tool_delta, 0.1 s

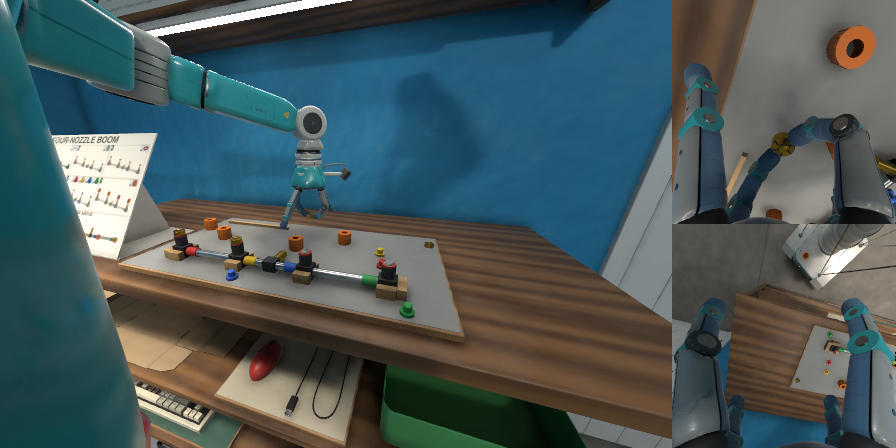R 264 -126 124, 0 100 0, -68 0 73, 126, tips 0 -73 123, 72 0 123, 0 72 123, -72 0 123. L -64 167 537, -1 100 1, 81 1 -59, 16, tips 0 15 111, 84 0 118, 0 -14 111, -87 0 116. Base. Head 47 19. Camera 234, 0 33 95, 100 0 0

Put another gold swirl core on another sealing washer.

R500500500500500500500 L471522483500500500485t500497498i503500497m500506497r503500502
